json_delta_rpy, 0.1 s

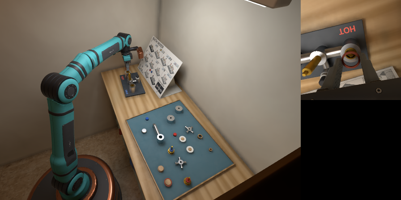R 774 315 106, 0 0 -100, 43 90 -1, 35. Camera 214 -563 825, 46 51 -73, 74 -67 0

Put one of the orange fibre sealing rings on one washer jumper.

{"arm": {"position": {"x": -0.6, "y": -0.5, "z": -0.4}, "grip": 0.22}}
